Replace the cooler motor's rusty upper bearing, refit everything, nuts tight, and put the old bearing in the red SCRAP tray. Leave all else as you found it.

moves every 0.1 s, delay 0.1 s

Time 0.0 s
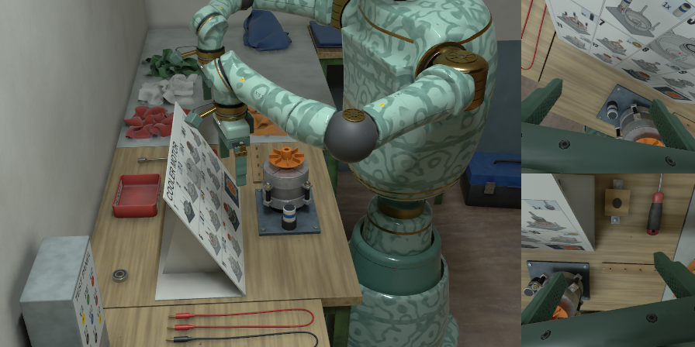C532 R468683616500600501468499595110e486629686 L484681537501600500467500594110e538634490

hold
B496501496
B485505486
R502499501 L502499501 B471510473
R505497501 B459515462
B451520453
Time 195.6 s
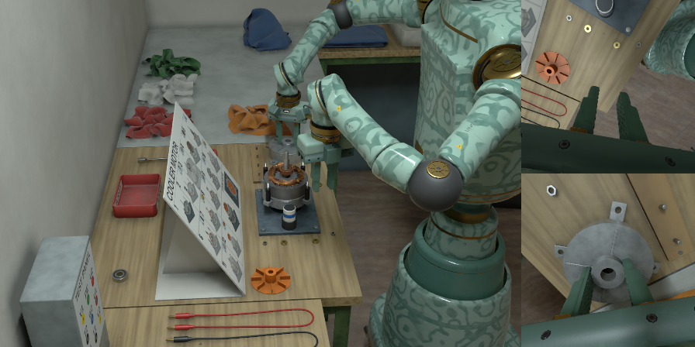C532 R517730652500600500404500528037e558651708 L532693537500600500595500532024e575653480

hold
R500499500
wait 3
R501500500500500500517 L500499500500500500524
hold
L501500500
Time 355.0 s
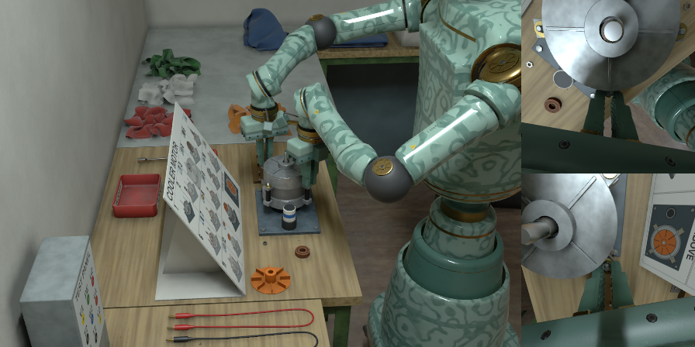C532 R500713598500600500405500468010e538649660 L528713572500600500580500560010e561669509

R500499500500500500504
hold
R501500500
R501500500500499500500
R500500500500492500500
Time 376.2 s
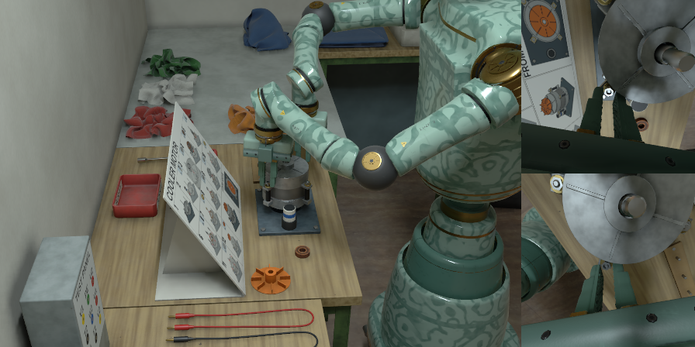C532 R525712600500600500402500521014e538643670 L503713570500600500598500480014e557671524

hold
hold
R502499500500508500493 L501499500500509500493
R502499500500519500500 L500499501500520500500
R503499499500536500500 L499499501500536500500
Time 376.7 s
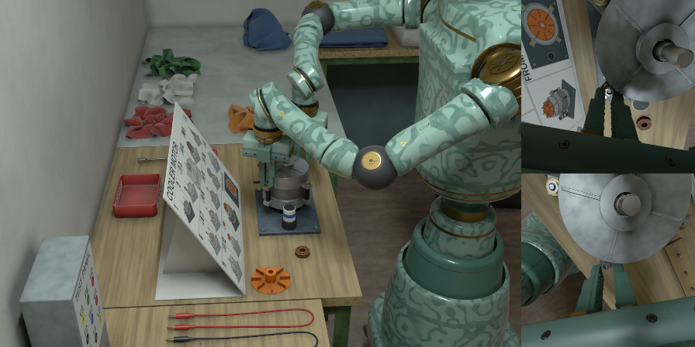C532 R525712600500600500405500530009e538643670 L503713570500600500596500470009e557671524

R502500499501551500500 L499499502499551500500e501504507
R502500498501557499500 L499499502499558501497
R502500498500554500497 L500499503499555501500
R501500498500534500500 L501499502499534500500
R500500500500512500500
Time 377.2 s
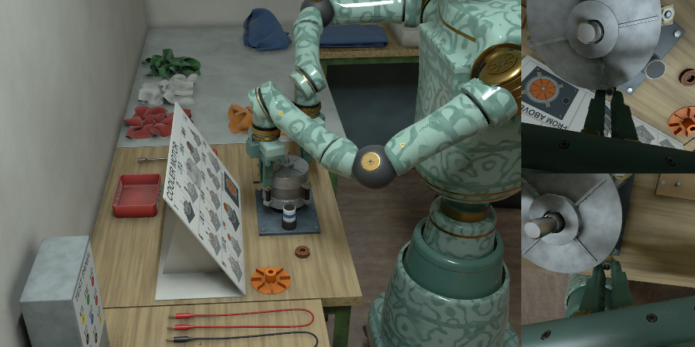C532 R526712599500600500465500594009e537637668 L502713571499600500536500407009e557673527

R500500500
hold
R500500500500498500505 L502499500500499500505
R500500501500491500500 L502499499501492500500
R500499501500481500500 L502499498501481499500
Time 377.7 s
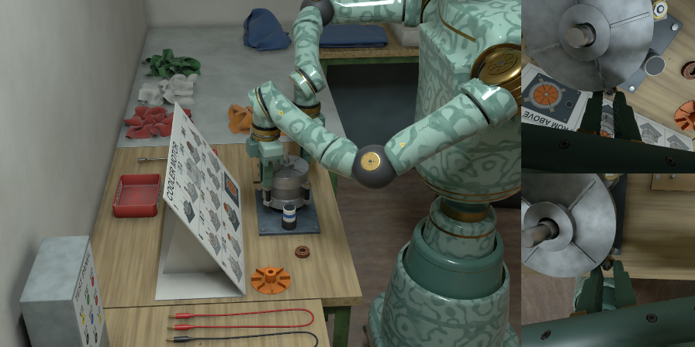C532 R526712599500600500467500594014e537636668 L502713571499600500534500406014e557673527

R499499502500464501500 L501499498501464499500
R498500502499449501500 L502499498501450500500e500499497
R498500502499443501500 L503500498500444500500
R498499502500446501500 L503500499500446499500
R499500501500467500500 L502499499501466500500
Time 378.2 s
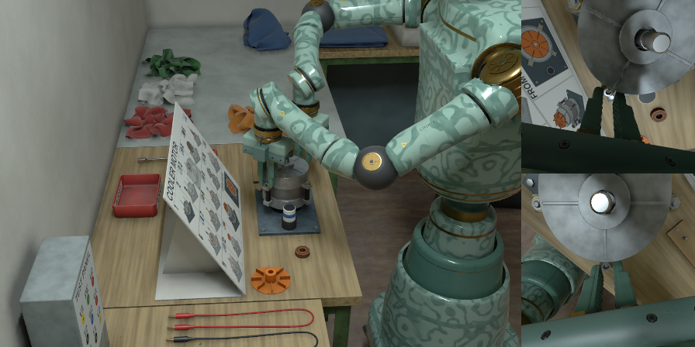C532 R525712600500600500408500539014e538641670 L503713570500600500592500461014e557672525

R500500500500489500500
L501500500
L501500501500500499500
hold
L500499500
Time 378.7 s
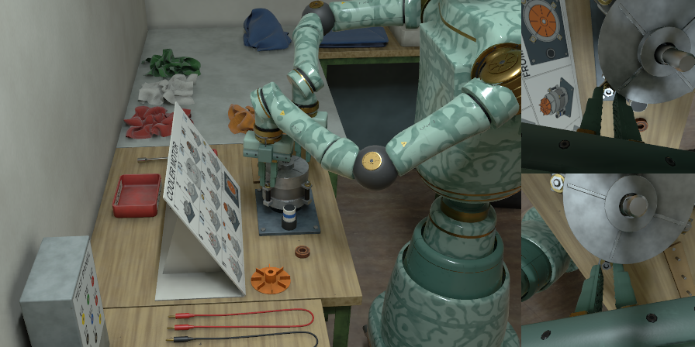C532 R525712600500600500402500520014e538643670 L503713570500600500598500480014e557671524

R500499500500502500493 L500499500500502500493
R501499499500509500500 L500499500500509501500
R500500499500518500500 L500499500500518501500
R501500499500535500500 L499499501499535500500
R502500498501551500497 L498499501499551500497e500504508
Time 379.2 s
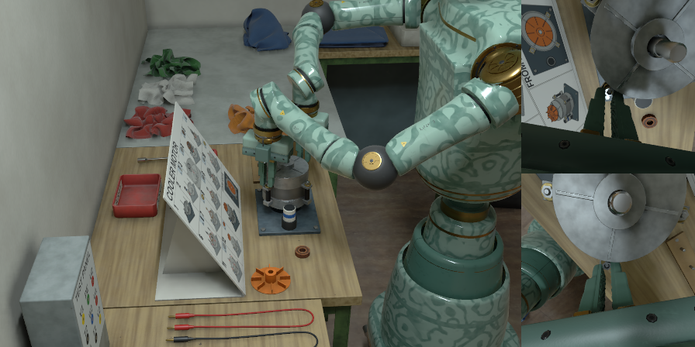C532 R525712600500600500409500540009e538642670 L503713570499600500592501460009e557672524

R502500498501558500504 L498499502499558500500
R501500497500555500500 L499499502499555500500
R500500498500535500500 L500499501500534500500
L501499500500512500500
hold
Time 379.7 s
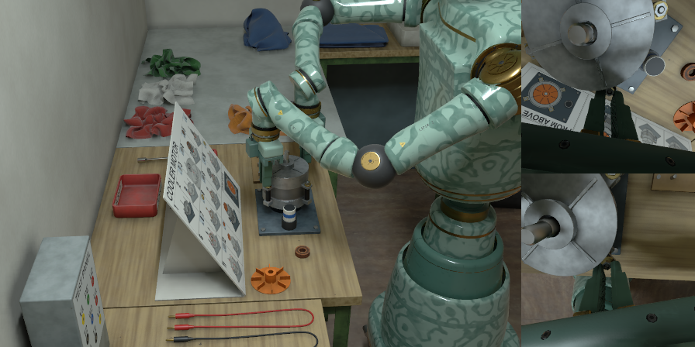C532 R526712599500600500468500595009e537636667 L502713571500600500532500405009e557673527

hold
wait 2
R499500500500492501510 L501499499500492500505
R499500501500481501505 L501499498500481500500
R498500501499464500500 L502500498500464500500
R498500502499449500500 L502500498501449500500
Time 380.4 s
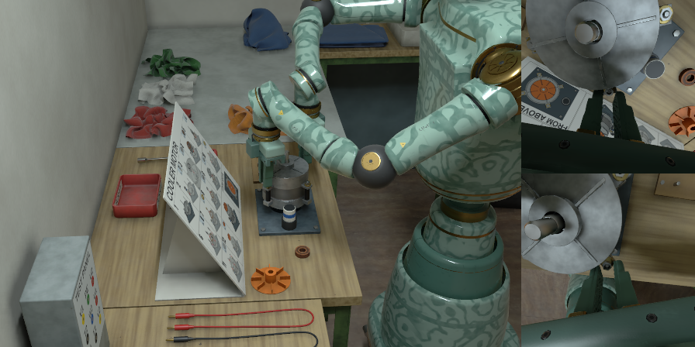C532 R526712599500600500456499590014e537637668 L502713571500600500544500410014e557673527

R498499503500444501500 L503499498501443499500e501499496
R498499502500446501500 L503499498501446499500
R499500500500467500500 L503500499501467500500
R500500500500489500500 L501500500500489500500
hold
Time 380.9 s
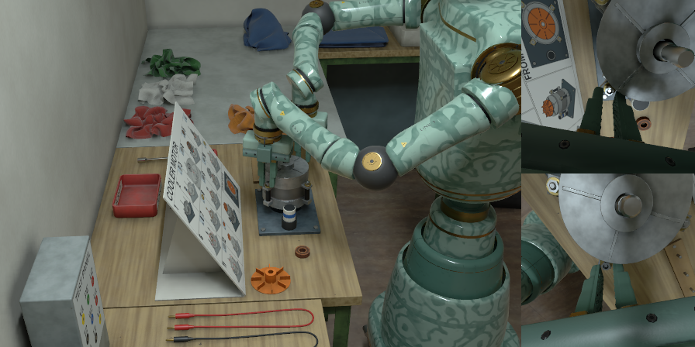C532 R525712600500600500402500522014e538642670 L503713570499600500598501478014e557672524

L501499500500500500500
L501499500
hold
R500499500500501500493 L500499500500502500493
R500499500500508500500 L500499500500509500500
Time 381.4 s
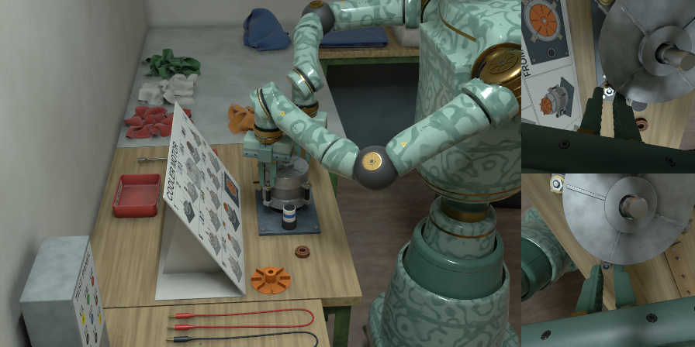C532 R525712600500600500402500521014e538642670 L503713570500600500598500480014e557672524

R501500500500519500500 L500500501500519500500
R503500499500536500500 L499500501499535500500
R503499498500550500500 L498500502499550500497
R502499498500557500500 L499500503499557500500e501505507
R502499498501554500500 L499500503499554500500
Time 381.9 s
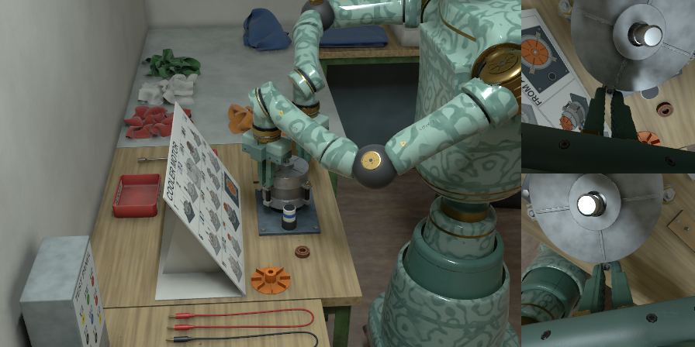C532 R526712599500600500426500567009e537639669 L502713570500600500575500434009e557672526

R501499499501534500497 L500500502500534500500
R500499500500512500500 L501500500500512500500
R500499500
hold
R500499500500498500505 L501500499500498500505
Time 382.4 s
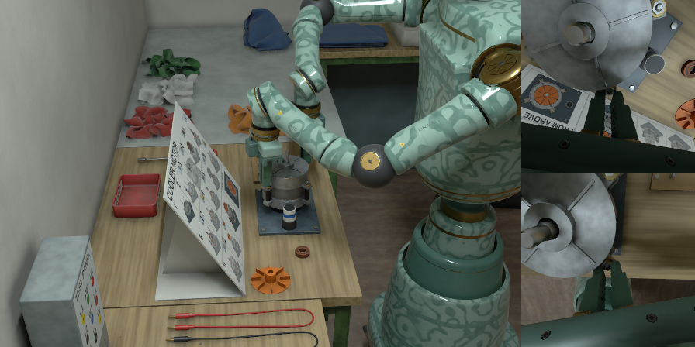C532 R526712599500600500469500595009e537636667 L501713571500600500531500405009e557673528

R500499501500491500500 L502500499500491500500
R500500501500481500500 L502500499500481500500
R500500501500465501500 L503500498501464500500
R499499502499450501500 L503500497501448500500
R498499502499443500500 L504500498501442499500e500498496
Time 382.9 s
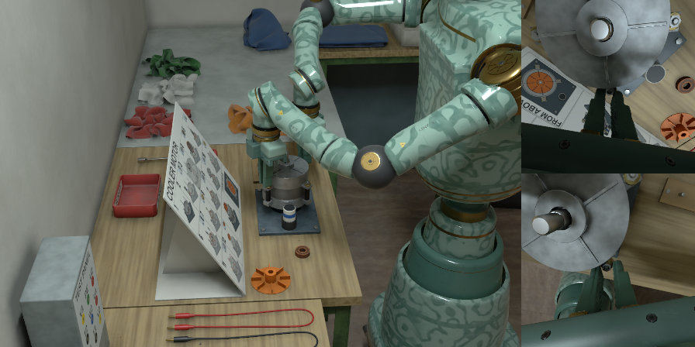C532 R526712599500600500442500581014e537638668 L502713570499600500558500419009e557673526

R498500502500446501500 L503499499501445499500e500498497
R499500501500466501500 L502499499501466500500
L501499499500489500500
hold
hold
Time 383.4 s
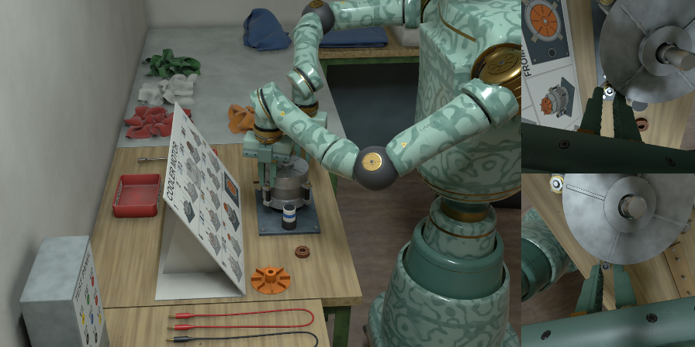C532 R525712600500600500402500520014e538642670 L503713570500600500598500480014e557672524

R501500500500508500493 L500500501500508500493
R501500500500519500500 L500500501500519500500
R501499499501536500500 L499500501499536500500
R502499499501551500500e499493497 L499500502499552500500
R502500498500558500497 L499500502499558500497
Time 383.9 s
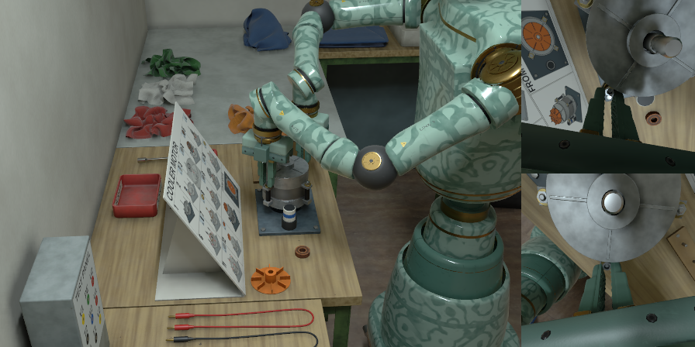C532 R526712600500600500413500549009e538640669 L502713570500600500588500452010e557672525

R501500498500555500500 L499500503499555500497e501504507
R500500498501534500500 L500500502500534500500
R500500499500512500500 L501500500500512500500
hold
hold
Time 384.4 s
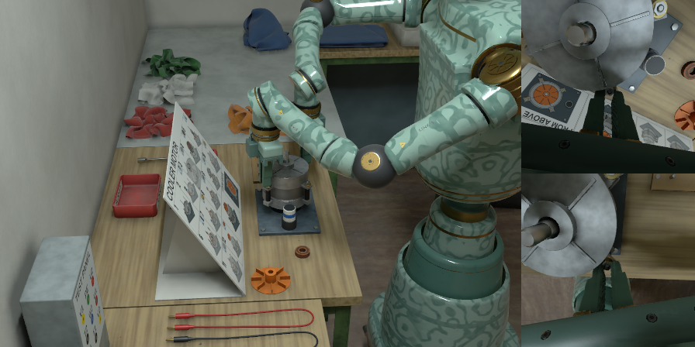C532 R526712599500600500469500595009e537637668 L501713571500600500532500405010e557673528

R500500500500500500500
hold
hold
R499500501500492500505 L502500499500491499510
R499500501500480501500 L502500499500480499504
R498500502500464501500 L503500498501464500500
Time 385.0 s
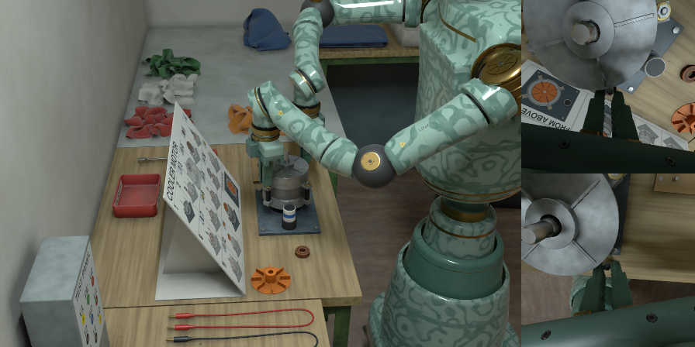C532 R526712599500600500460500592014e537637668 L502713571500600500540500409010e557673528

R499499502500449500500 L503500497501450500500
R498499502499443501500 L504500498501443499500e500499496
R498500502499446501500 L503499498501445499500
R499500501500467500500 L502500499500466500500
R500500500500488500500 L501499500500489500500
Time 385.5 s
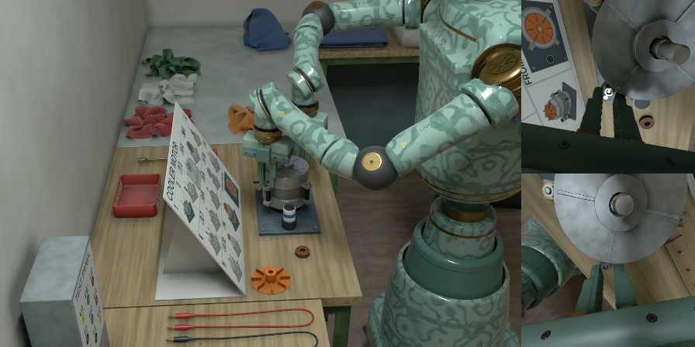C532 R525712600500600500403500525014e538643670 L503713570500600500597500476014e557672525

hold
L501500500500500500500
hold
R501499500500502500493 L500500500500502500493
R501499500501509500500 L500499500500509500500
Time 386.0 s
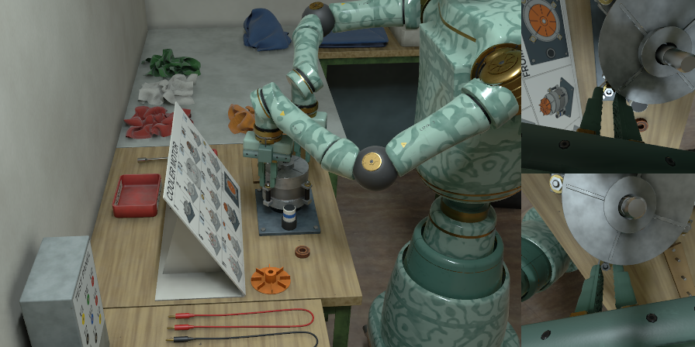C532 R525712600500600500402500521014e538644670 L503713570500600500598500480014e557672524

R500499500501519501500 L500499501500518500500
R501499500500536500500 L499499501499535500500
R502499499500551500497 L499499502499551500497
R502499498501558500500 L499499503500558500500e501504508
R502499498501555500500 L500499503500555500500
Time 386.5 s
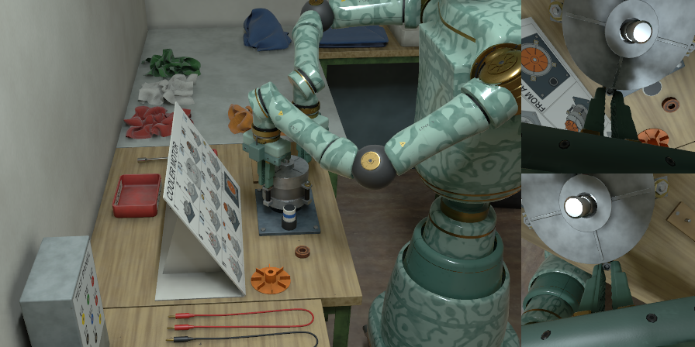C532 R526712599500600500433500574009e537640669 L502713570500600500568500426009e557672526

R501499499500535500500 L501499502499535500500
hold
R500499500 L502499500500502500500
hold
R500499500500499500505 L502499500500499500505
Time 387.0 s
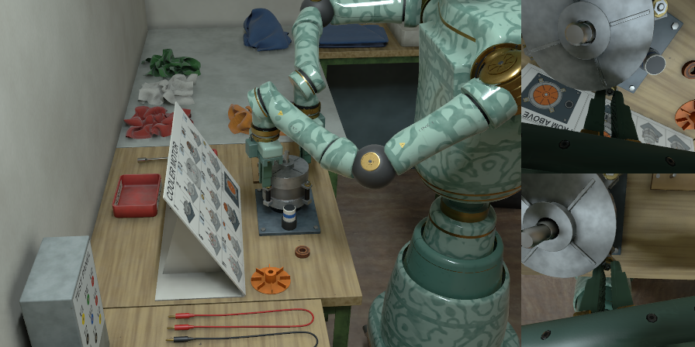C532 R526712599500600500469500595009e537637668 L501713571500600500532500405009e557673528

R500499501500492500500 L502499499500492499500
R500499501500481501500 L502499498500481499500
R499500501500464501500 L502500498501464500500
R498500502500450500500 L502500498501450500500
R498500502500443500500 L503499498501444500500e500499496
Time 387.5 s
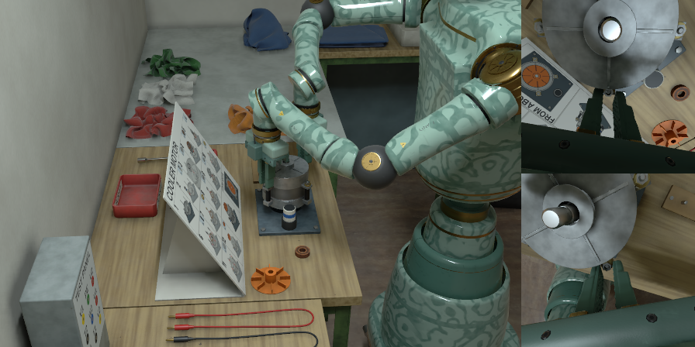C532 R526712599500600500433500574014e537638668 L502713570500600500567500426014e557673526

R498499502499446501500 L503499499501446500500
R499500501499467501500 L502500499500466500500
R500500500500489500500 L501499500
hold
hold
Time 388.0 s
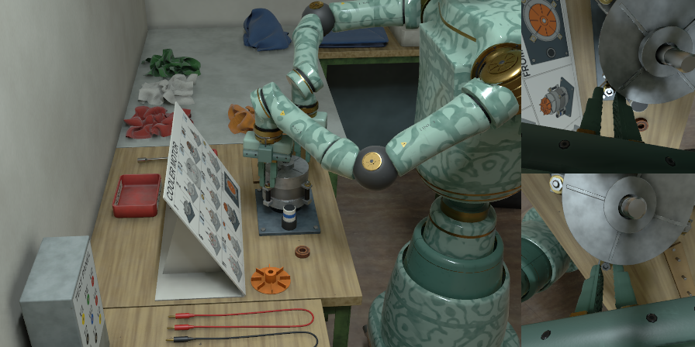C532 R525712600500600500402500520014e538643670 L503713570500600499598500480014e557672524

R501499500500509500493 L500500500500508499493
R502500500500520500500 L499500500500519500500
R501500500501536500500 L498499501500536500500
R502500499501551500500 L499499502500551500500
R502500498501557500497 L499499502500557500500e501505507
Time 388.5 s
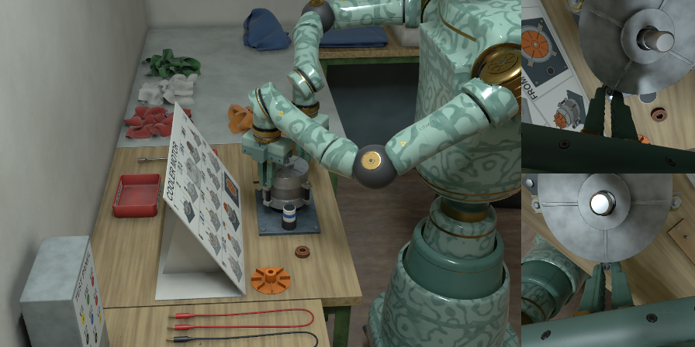C532 R526712599500600500419500558009e538641669 L502713570500600500582500442009e557672525

R502500498500555500500 L499499502500555501497
R501500499500534500500 L500499501500534501500
R500500500500512500500 L501499500500512500500
hold
hold
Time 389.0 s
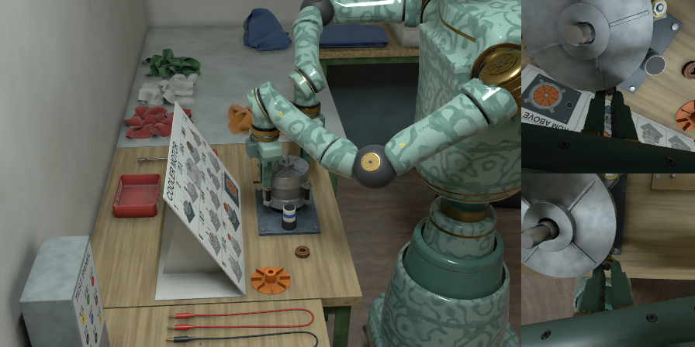C532 R526712599500600500469500595009e537636668 L502713571500600500531500405009e557673528

R500500501500492501505 L502499499500491500505
R500500501500481501500 L502499498500480500500
R500500502500464500500 L503499498500464499500
R498499502500449500500 L503500498501449499500
R498500502500443501500 L502500498501443500500
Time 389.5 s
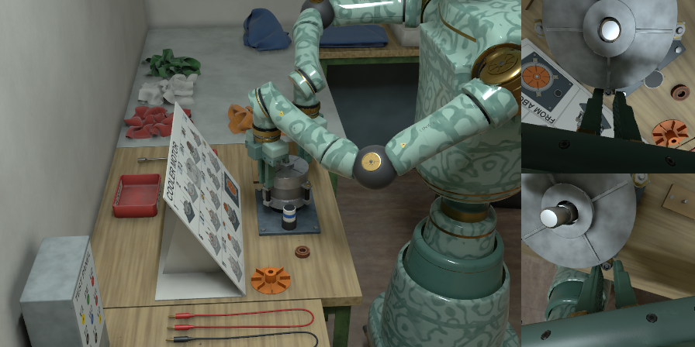C532 R526712599500600500433500575014e537638669 L502713570500600500567500426014e557673526

R498499501500446501500 L503499498500446500500e500499496
R499499501500466500500 L502499499500466499500
hold
hold
R500500500500500500500 L501499500500500500500
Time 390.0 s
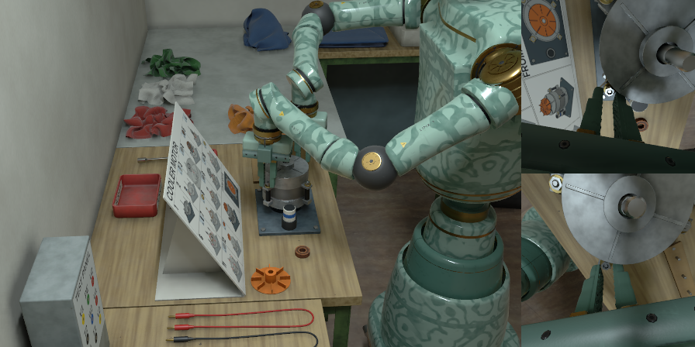C532 R525712600500600500402500521014e538643670 L503713570501600500598499480014e557672525

hold
hold
R501499500500508501493 L500500500500509501493
R502499499500519500500 L499500501500520501500
R501499499500536500500 L499500501500536500500
R502500498500552500500 L499500502499550500500
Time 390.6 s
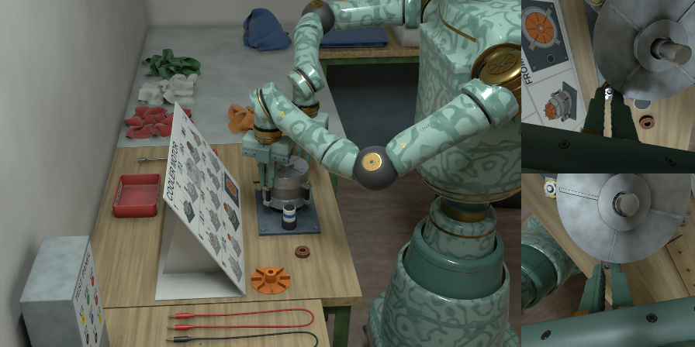C532 R525712600500600500406500534009e538642670 L503713570500600500594500466009e557672525

R502500498500558500497 L499500502499557500497
R502500498501555500500 L499500502499555500500e501504508
R501500498501534500500 L500500501500535500500
R500500499500512500500 L501500500500512500500
hold
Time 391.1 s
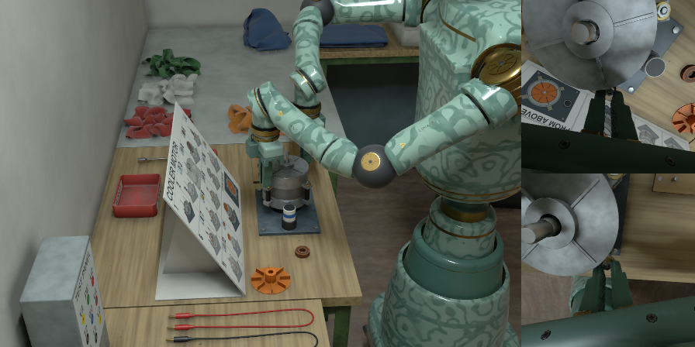C532 R526712599500600500467499594009e537636667 L502713571500600500533500406009e557673528

hold
R500500501500491500505 L501500499500492500505
R499500501500480500500 L502500498500481500500
R499499501499464500500 L502500498500464499500
R499499502499450501500 L502499498501449499500
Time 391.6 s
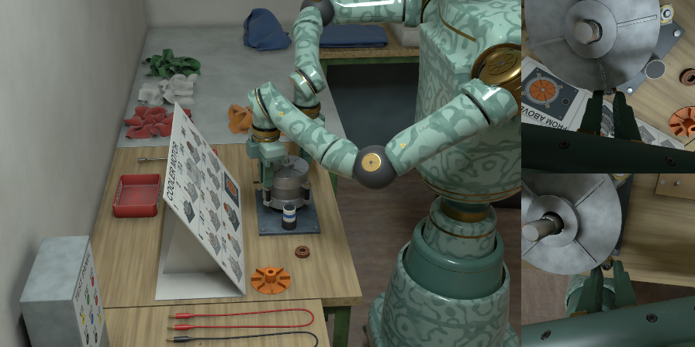C532 R526712599500600500456500590014e537637668 L502713571500600500544500410014e558673527

R498500502500443501500 L503499498501443500500
R497499502500446501500 L503499498501446500500
R499499501500467500500 L502499499500466500500
R500500501500489500500 Le501501502
L501500501
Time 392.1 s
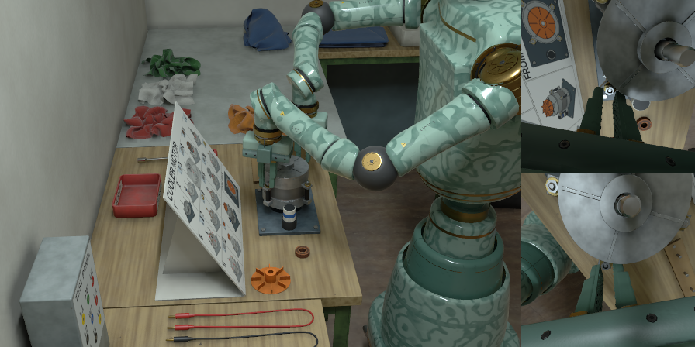C532 R525712600500600500403500522014e538642670 L503713570499600500598501479014e557671524

hold
R501499499500501500493 L501500500500501500493
R501499499500508500500 L500499500500508500500
R500499499500519500500e500500500 L499499500500519500500
R501499498500536500500 L499499500500536500500
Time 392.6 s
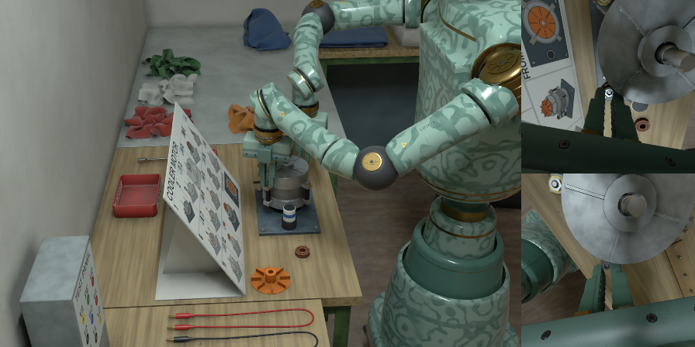C532 R525712600500600500403500526009e538642670 L503713570500600500597500475009e557672525

R502499498500551500497 L498499501499551500500
R502500497501558500504 L499499502499557500497
R501500497501555500500 L499499502500555500500e501504507
R500500498500534500500 L500499501500534500500
L501499500500512500500
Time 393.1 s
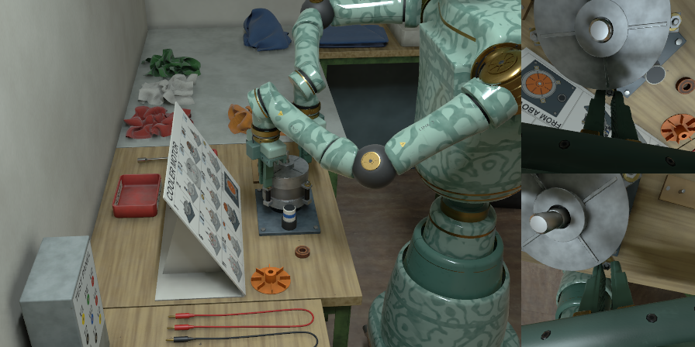C532 R526712599500600501459500591009e537637668 L502713571500600500541500409009e557673528

R500500499500503501500
L501499499
hold
hold
R499499500499492500510 L501499499500491500505
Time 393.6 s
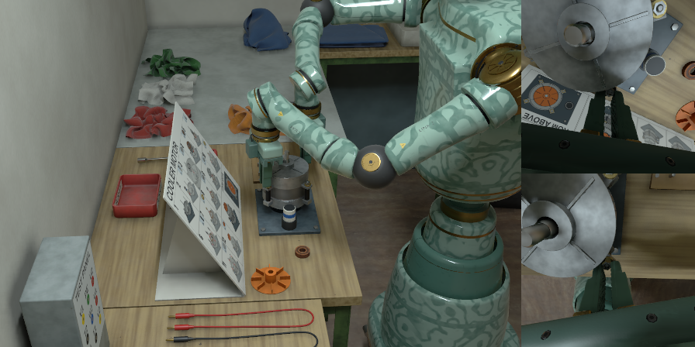C532 R526712599500600501469499595009e537636667 L502713571500600500531500405009e558673528

R499499500499480500505 L502499498500480500500
R498500501499464501500 L502499497500464500500
R498500502500450501500 L502500498500449499500
R498500503500443501500 L503500498501443499500
R498499502500446500500 L503499498501446500500
